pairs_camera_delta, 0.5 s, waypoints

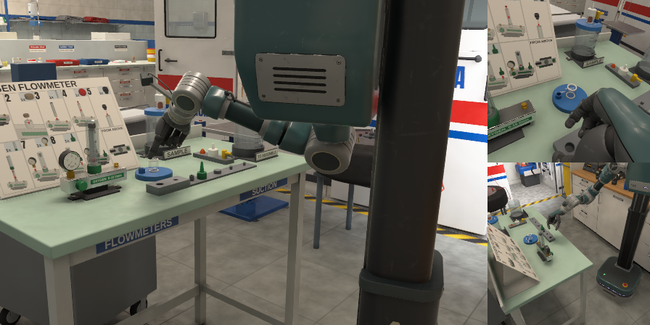R -223 -29 1209, -50 83 26, 0 -30 95, 21, tips 15 22 124, 16 72 125, 6 43 74, -10 40 66, -21 39 60. Base. Camera 395, 2 -97 -25

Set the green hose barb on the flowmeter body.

position x=+138 y=+20 z=+132 rotation rx=-3.5 ry=-9.2 rz=+12.8 grip=+2 thumb thumb_x=+0 thumb_y=-1 thumb_z=+0 index index_x=+0 index_y=+1 index_z=+0 middle middle_x=+0 middle_y=+0 middle_z=+0 ring ring_x=+0 ring_y=+0 ring_z=+0 little little_x=+0 little_y=+0 little_z=+0
